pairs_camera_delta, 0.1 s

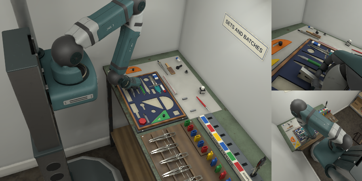R -23 -10 1512, -15 43 89, 95 -20 25, 0, tips 18 35 106, 19 55 108, 7 45 63. Base. Camera 1893, 3 -72 -70

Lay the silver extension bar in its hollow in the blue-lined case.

position x=+0 y=+4 z=+6 thumb thumb_x=+0 thumb_y=+4 thumb_z=-2 index index_x=+1 index_y=-5 index_z=-3 middle middle_x=+0 middle_y=+0 middle_z=+1 | base forward=+0 left=+0 turn_left=+0.0
